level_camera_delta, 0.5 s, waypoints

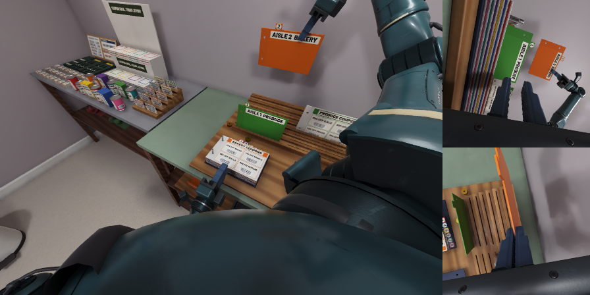R 275 132 616, -19 91 37, 48 -24 84, 2. L 10 431 279, 47 -10 88, -13 -99 -5, 18. Base. Head -35 49. Camera 514, 0 75 66, 100 0 0

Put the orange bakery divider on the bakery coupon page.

R446533416459500524498 L457452492544499488500
